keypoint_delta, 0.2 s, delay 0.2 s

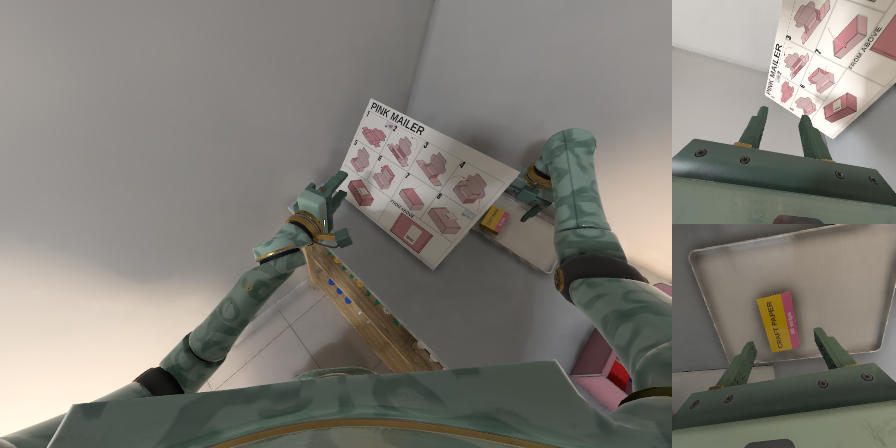R 497 500 412, 4 100 5, 75 0 -66, 80. L 11 353 357, 51 5 86, 1 100 -6, 44. Base. Camera 1356, 0 81 58, 100 0 0

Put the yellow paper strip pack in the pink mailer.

R498503508503500501501500498 L500500500500500500500500500 B500500500
